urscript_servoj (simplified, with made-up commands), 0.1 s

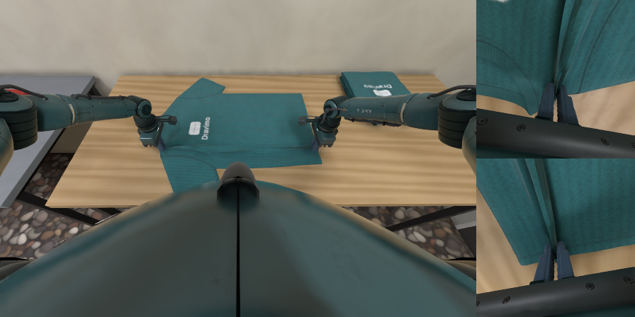R joints 77 33 -121 58 -78 53 -67, 536 -308 819, -1 0 -100, 100 1 -1, 7. L joints 77 34 -120 57 101 -53 -67, 539 312 819, 0 0 -100, -100 0 0, 7. Torso joints 503. Base. Head 0 57. Camera 100 0 1417, 54 0 -84, 0 -100 0
right: servoj([1.3456, 0.5793, -2.1101, 1.0044, -1.3562, 0.9233, -1.1728])
right: rq_move(240)
left: servoj([1.3354, 0.5884, -2.0876, 0.9990, 1.7695, -0.9229, -1.1734])
left: rq_move(238)
set_torso([0.503])
set_base([0.000, 0.000, 0.0000])
set_head([0.0002, 1.0007])

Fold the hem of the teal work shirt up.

right: servoj([1.3971, 0.6106, -2.1154, 1.0711, -1.3702, 0.9488, -1.1403])
right: rq_move(237)
left: servoj([1.3860, 0.6258, -2.0868, 1.0710, 1.7500, -0.9549, -1.1401])
left: rq_move(236)
set_head([0.0010, 0.9982])
